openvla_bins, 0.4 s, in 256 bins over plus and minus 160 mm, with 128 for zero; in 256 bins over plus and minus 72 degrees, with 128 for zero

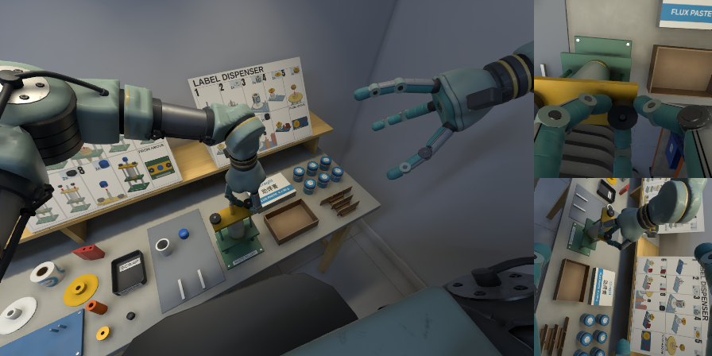R 202 -85 387, -79 32 52, -16 -93 32, 142, tips 0 -82 147, 71 41 147, -71 41 147. L -50 67 586, 0 68 74, 46 -66 60, 27, tips 0 21 147, 19 -10 147, -19 -11 148. Base. Camera 1499, 0 -68 -73

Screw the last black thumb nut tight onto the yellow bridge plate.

128 128 128 128 128 128 255 128 128 128 128 128 128 128 128 128 128 128 128 128 170 174 17 128 124 125 122 131 124 135 132 124 128 128 128
